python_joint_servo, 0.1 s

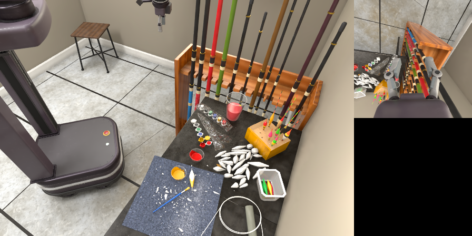R joints 12 49 49 8 -90 15, 619 -93 363, 2 14 -99, 46 88 14, 44. Torso joints 756. Camera 428 -1068 841, 17 65 -74, 97 -26 -1
arm.servo_j([0.210, 0.049, 0.049, 0.143, -1.576, 0.269])
arm.gripper.move(0.044)
torso.move(0.756)

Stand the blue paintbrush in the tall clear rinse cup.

arm.servo_j([0.342, 0.043, 0.043, 0.204, -1.580, 0.402])
